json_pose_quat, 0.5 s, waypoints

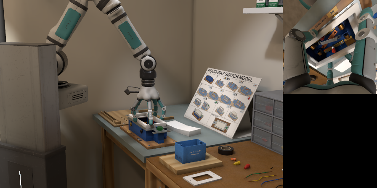R 292 -346 77, 0 0 -100, 81 -58 0, 103, tips 0 -62 146, 102 -34 138, 33 47 146, -33 48 146, -102 -34 138. Base. Camera -1103 -1153 521, 84 51 -20, 52 -86 -1
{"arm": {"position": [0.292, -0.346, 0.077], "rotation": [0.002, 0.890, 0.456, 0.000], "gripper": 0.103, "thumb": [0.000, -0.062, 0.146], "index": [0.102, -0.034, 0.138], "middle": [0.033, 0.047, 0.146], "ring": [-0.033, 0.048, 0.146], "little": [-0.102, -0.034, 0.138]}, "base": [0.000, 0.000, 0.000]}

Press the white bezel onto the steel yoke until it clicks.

{"arm": {"position": [0.290, -0.343, 0.067], "rotation": [0.001, 0.890, 0.457, 0.002], "gripper": 0.087, "thumb": [0.000, -0.024, 0.138], "index": [0.100, -0.032, 0.140], "middle": [0.015, 0.020, 0.139], "ring": [-0.015, 0.021, 0.139], "little": [-0.099, -0.032, 0.140]}}
